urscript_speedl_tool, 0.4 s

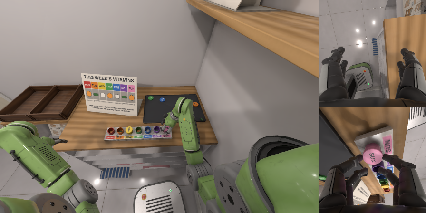R 30 628 361, -35 93 8, -23 0 -97, 43, tips 19 -29 147, 18 29 147, -18 20 145, -18 -20 145. L -560 582 171, -28 96 3, 10 0 100, 126, tips 18 74 147, 18 -74 147, -18 -74 147, -18 74 147. Base. Camera 696, 0 76 65, 100 0 0

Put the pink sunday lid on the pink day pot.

speedl(in_tool([-0.001, -0.001, 0.008, 0.00, 0.00, 0.00]), a=5) # right
rq_move(199) # right
set_thumb([0.000, 0.003, -0.001]) # right
set_index([0.000, -0.007, -0.003]) # right
set_middle([0.000, -0.006, -0.003]) # right
set_ring([0.000, 0.007, -0.003]) # right
speedl(in_tool([0.000, 0.000, 0.000, 0.00, 0.00, 0.00]), a=5) # left
rq_move(0) # left
set_thumb([0.000, 0.000, 0.000]) # left
set_index([0.000, 0.000, 0.000]) # left
set_middle([0.000, 0.000, 0.000]) # left
set_ring([0.000, 0.000, 0.000]) # left
set_base([0.000, 0.000, 0.000])
